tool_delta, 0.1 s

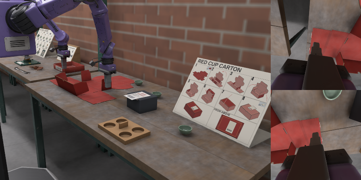R -145 424 1390, 0 100 0, 64 0 -77, 0. L -494 423 1808, 1 100 0, 64 0 -77, 0. Base. Camera 509, 1 31 95, 100 -2 0

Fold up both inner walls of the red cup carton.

R472532528500500500500 L471467529500500500500 B500500500
